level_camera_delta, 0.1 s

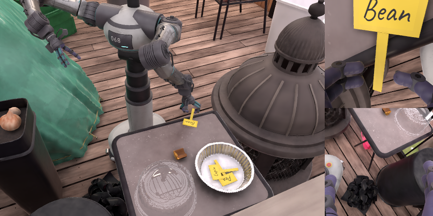R -328 535 780, 65 67 -36, -16 -34 -93, 83, tips 0 -50 96, 8 49 97, -8 49 97. L 136 809 780, 29 95 -9, -92 31 24, 26, tips 0 19 84, 8 -18 85, -8 -18 85. Camera 1539, 0 71 71, 100 -1 0

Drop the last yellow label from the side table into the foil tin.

R501500500 L500498509491503470501i500500500m500500500
